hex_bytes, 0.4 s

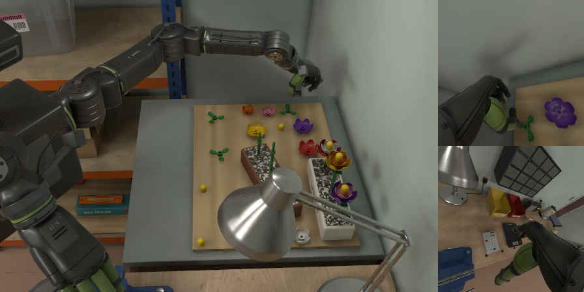R -184 636 368, 0 100 0, 79 0 -61, 96, tips 15 -12 123, 21 106 124, 4 106 125, -13 107 122, -28 104 102. L 255 925 1163, 1 100 1, -89 1 -46, 15, tips 17 -26 106, 17 -68 108, 6 -44 74, -10 -40 66, -21 -39 60. Base. Camera 998, 0 70 71, 100 0 0

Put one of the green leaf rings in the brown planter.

8008008008008008000008008008008008008008008008008008008008008008007DD8807F77F9800471D8E800800800800800800800800800800800800800800800800800800
